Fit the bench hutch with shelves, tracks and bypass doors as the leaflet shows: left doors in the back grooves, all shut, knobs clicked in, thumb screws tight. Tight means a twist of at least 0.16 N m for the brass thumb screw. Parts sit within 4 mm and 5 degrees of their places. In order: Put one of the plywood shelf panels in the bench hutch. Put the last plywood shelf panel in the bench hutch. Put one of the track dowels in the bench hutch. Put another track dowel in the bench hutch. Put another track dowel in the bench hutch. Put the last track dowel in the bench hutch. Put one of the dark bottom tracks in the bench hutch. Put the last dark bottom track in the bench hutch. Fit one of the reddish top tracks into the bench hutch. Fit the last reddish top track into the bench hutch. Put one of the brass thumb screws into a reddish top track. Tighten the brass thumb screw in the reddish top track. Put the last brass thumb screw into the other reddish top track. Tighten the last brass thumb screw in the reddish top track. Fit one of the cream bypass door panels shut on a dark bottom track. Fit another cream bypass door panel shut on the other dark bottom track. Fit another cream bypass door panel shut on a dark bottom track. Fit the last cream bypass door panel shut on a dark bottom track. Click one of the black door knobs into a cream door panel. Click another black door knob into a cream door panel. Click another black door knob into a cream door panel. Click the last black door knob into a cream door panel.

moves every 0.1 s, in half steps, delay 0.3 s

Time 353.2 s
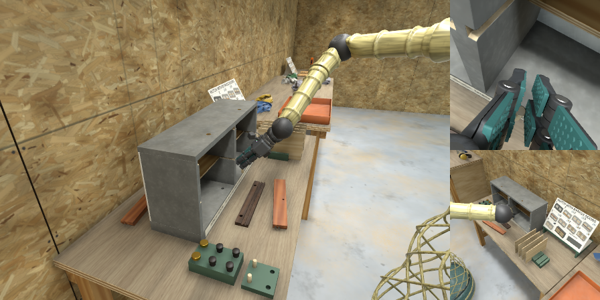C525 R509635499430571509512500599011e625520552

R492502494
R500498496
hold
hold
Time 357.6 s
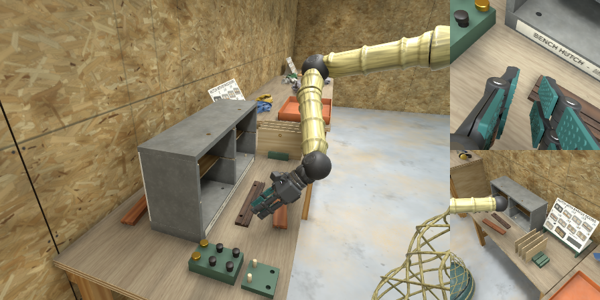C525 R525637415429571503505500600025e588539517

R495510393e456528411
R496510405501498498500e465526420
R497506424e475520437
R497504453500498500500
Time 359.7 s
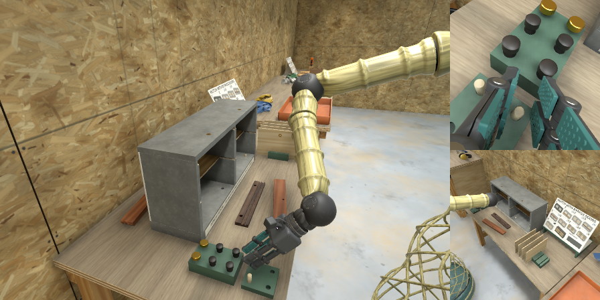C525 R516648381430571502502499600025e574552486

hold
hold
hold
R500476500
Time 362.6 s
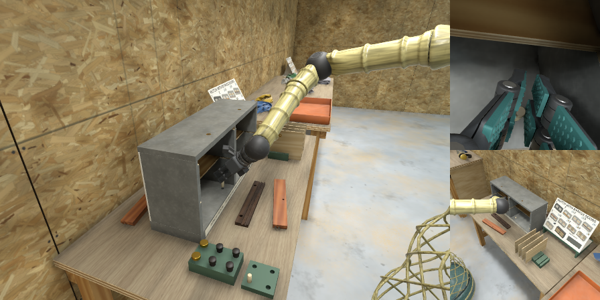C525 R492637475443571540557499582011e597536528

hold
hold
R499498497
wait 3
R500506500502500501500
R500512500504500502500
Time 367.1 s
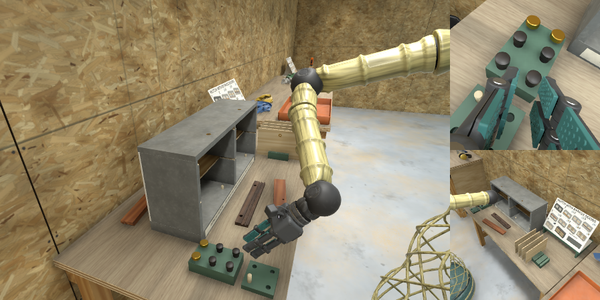C525 R517639376430571504506499600025e571548481

hold
hold
hold
hold
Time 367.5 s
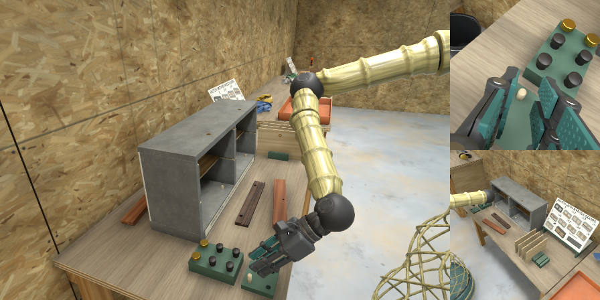C525 R519640368430571502502499600025e570549477

hold
hold
R501500503
hold
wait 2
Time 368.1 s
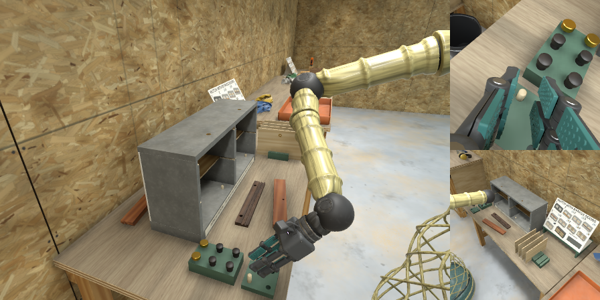C525 R519640368430571502502500600025e570549477

R491508500
R479518500
R475524500
R472526501
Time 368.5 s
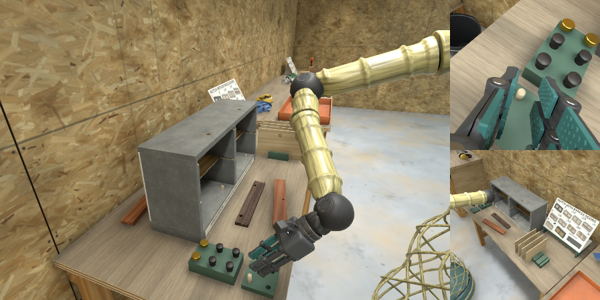C525 R518640368430571502502499600025e570549477

R475526500
R479520500499498502500e504514497
R489512499
hold
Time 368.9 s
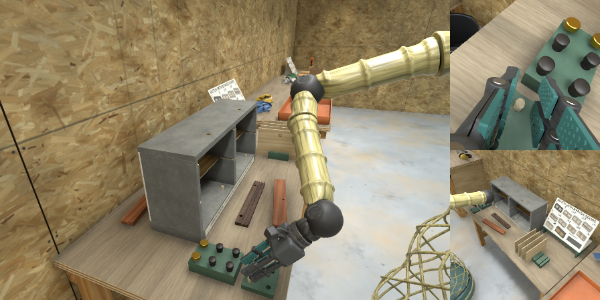C525 R512646369430571502502499600025e570551474

hold
R500498500500500500475
R500500500
hold
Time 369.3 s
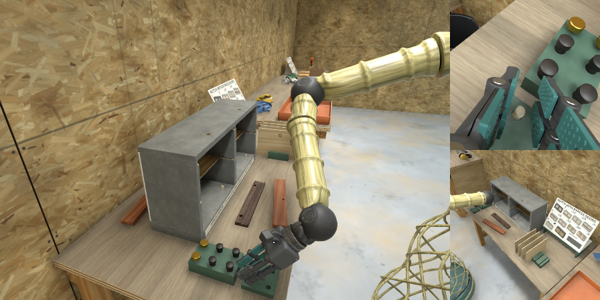C525 R511648368429571501501500600025e570553474

hold
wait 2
R500480500
R502458505
R506448532502504496500e501466537
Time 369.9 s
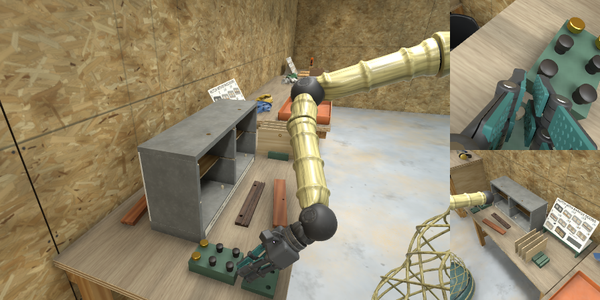C525 R511647369429571501501500600011e570553474

R510452562503506495500e509466559
R507460585502506496500e515460571
R500468595504506497500e518458573
R483478597504506497500e521464568
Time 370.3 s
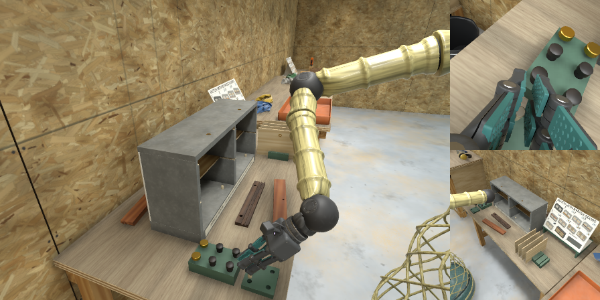C525 R512639373430572503503499600011e570546482

R468484594504506497500e524474562
R455492589503504499500e525482556
R444496586499504502500
R441496586498504504500
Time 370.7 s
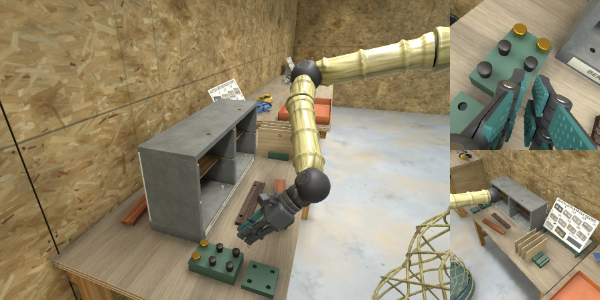C525 R510633393432573507507497600011e575538497

R441494582
R434496574499504502500e515488528
R424500559e509500514
R414512538497502501500
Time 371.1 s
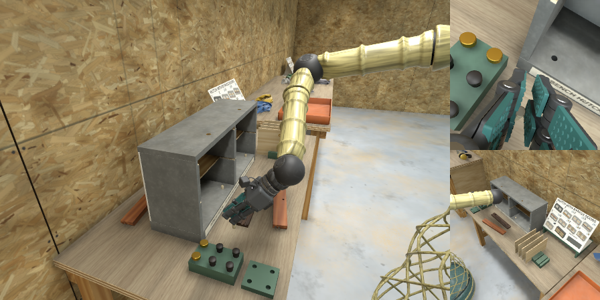C525 R498632412431572509510497599011e579534506

R411520519
R426522506498502504500
R448516500e489518474
R473508499
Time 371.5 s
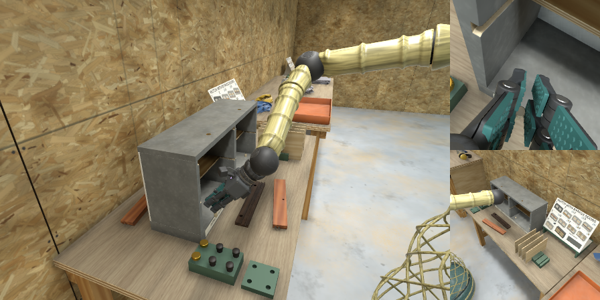C525 R481633423431572509512499599011e578534505

R493502496
hold
hold
hold
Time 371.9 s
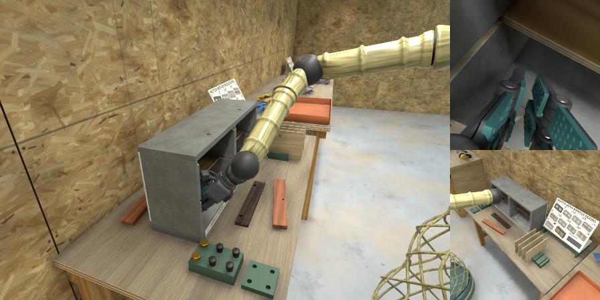C525 R471636424430571509513500599011e577537501

hold
R500508500
R498514499502500501500
R499514497
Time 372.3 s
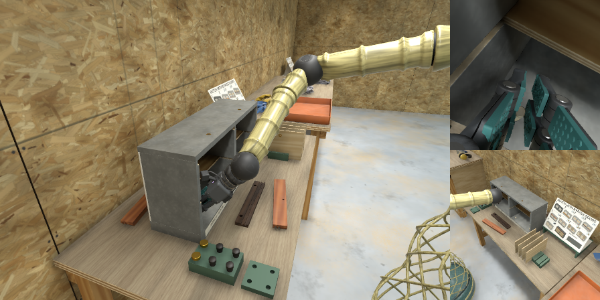C525 R471636423430571509513500599011e577537501

R500512500
R500514500
R500522500
R500522500
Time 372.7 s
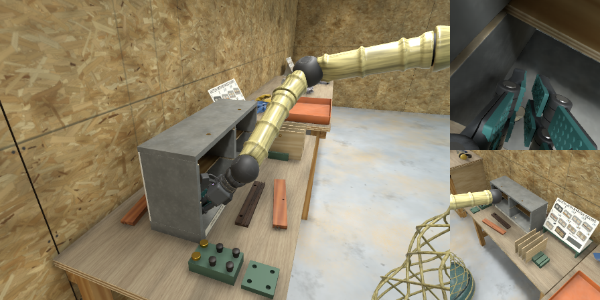C525 R471639423430571510513499599011e576538500

R501522498
R501514498
Re501508498
hold
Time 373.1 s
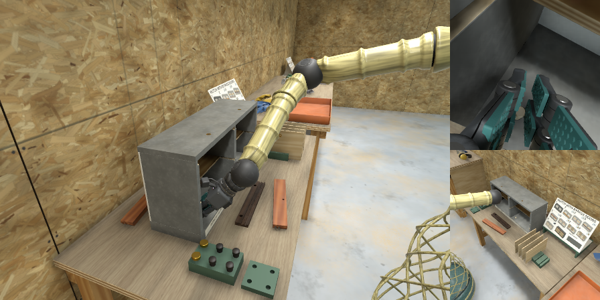C525 R471643423430571510513499599011e576541498

hold
R500504500501498498514
hold
R500504500500500500500
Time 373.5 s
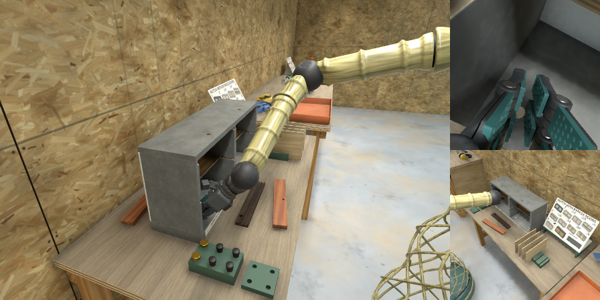C525 R471644423430571510513499599011e576541498

hold
R501500498
R514482496
R530462495498502499500e509480525
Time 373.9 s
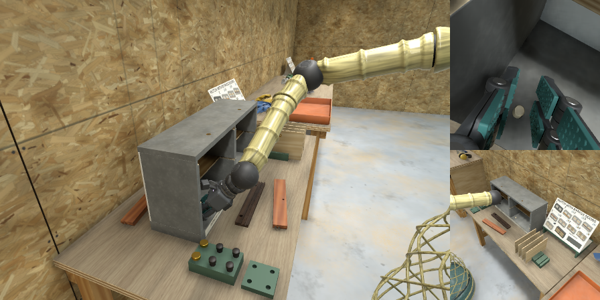C525 R471644423430571510512499599024e576541498

R544448503496506498500e514476537
R550452513493512496500e516478538
R546474524489522494500e518490534
R538498536486530493537e521508529
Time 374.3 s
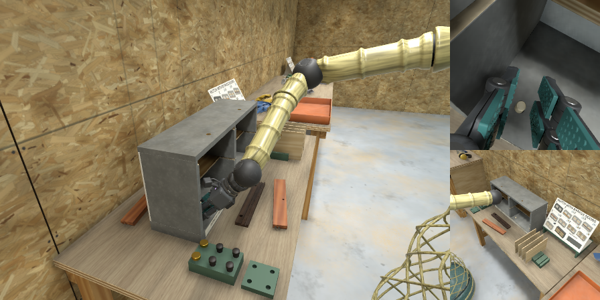C525 R476639422431571510513499599025e578538503

R536510539485534490500
R537508542484534492500
R537508542484534492500
R540510544482534491500
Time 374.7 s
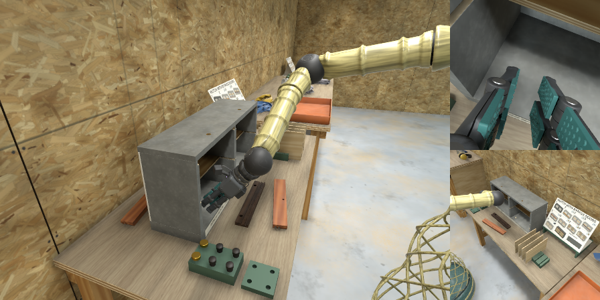C525 R485635428436575515530507595039e582538510

R538510540482534491500e529516531
R537510542484534492500e531518532
R538510540484534492500e528516528
R540510539484532492500e528512528
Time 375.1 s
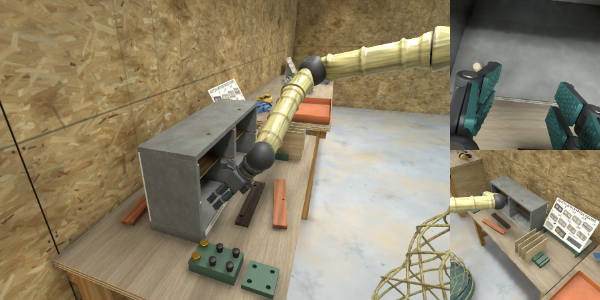C525 R493637438446581520554516583062e588540517

R538508540484532492500e530510529
R537510538484534492500e529512527
R537510538484534492500e531512528
R537510538484532492500
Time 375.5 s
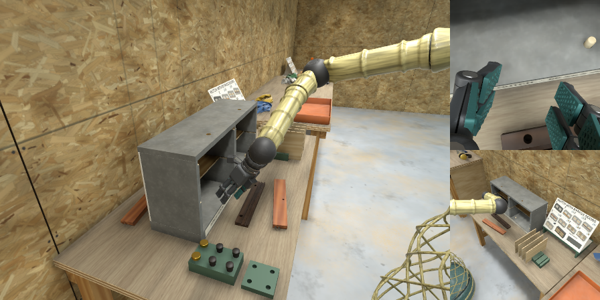C525 R502639446456587522573521565062e595543524

R535508537484532492500
R536508535484534492500
R535508537484534492500
R533506536484534492500e535510528
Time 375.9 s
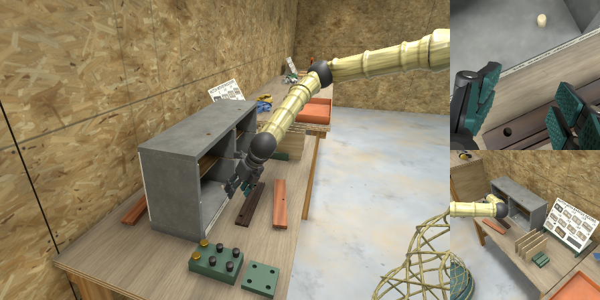C525 R509641455467592521588522542062e602545530

R533504536484534492500e536510526
R533504536484534492500e536506526
R533504536484532492500e536504526
R533504536485532490500e538504527
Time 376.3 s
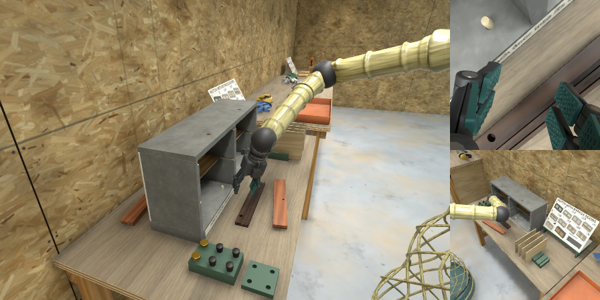C525 R517643462478596516597520515062e609547536

R533504536484534492500
R530502536484534492500
R528502533486530493500
R521500525489524494500
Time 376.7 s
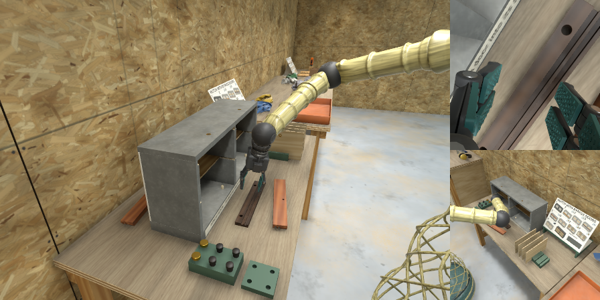C525 R524644470487599509598514488062e618547542

R513500514495514497500
hold
hold
R500500500
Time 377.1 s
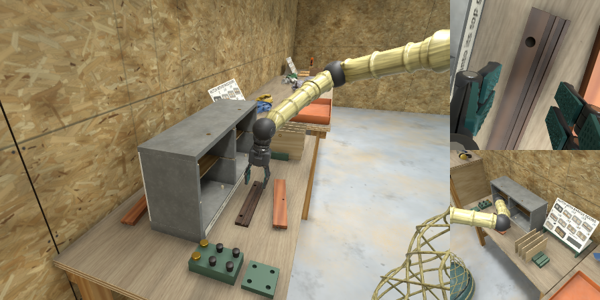C525 R529644477493600502594507467062e623547546

hold
hold
R498514499
R496530498
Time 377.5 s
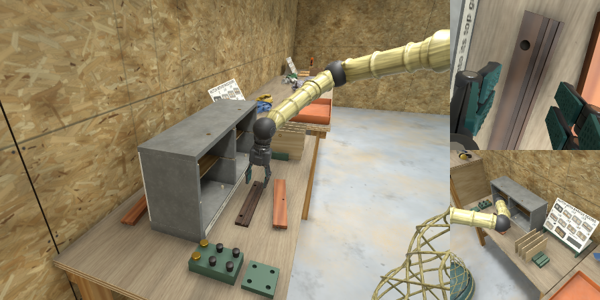C525 R530644477493600502594507467062e624547546

R498540499e495524488
R497540501
R498540499500500500500
R497534501
